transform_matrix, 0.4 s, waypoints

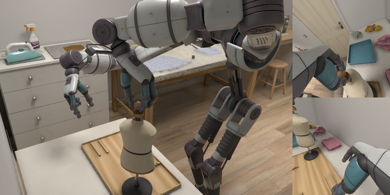R 788 -38 206, -35 35 -87, 70 71 0, 60, tips 21 3 153, 22 112 154, 9 55 93. L 677 330 406, -3 2 -100, 58 -82 -3, 20, tips 21 -36 153, 34 -76 154, 9 -77 155. Camera 976 1015 833, -38 -79 -48, -91 42 3
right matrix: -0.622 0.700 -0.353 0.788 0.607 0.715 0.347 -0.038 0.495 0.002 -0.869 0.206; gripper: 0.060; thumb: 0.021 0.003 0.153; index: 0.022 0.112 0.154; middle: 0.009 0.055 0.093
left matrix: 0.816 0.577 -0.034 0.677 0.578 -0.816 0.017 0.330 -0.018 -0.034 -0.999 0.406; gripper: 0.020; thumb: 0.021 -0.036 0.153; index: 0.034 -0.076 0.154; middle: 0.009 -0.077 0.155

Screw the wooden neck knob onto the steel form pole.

right middle: 0.009 0.054 0.092
left matrix: 0.815 0.578 -0.038 0.678 0.578 -0.816 0.011 0.330 -0.024 -0.031 -0.999 0.398; gripper: 0.005; thumb: 0.022 -0.053 0.148; index: 0.032 -0.067 0.152; middle: 0.008 -0.068 0.151
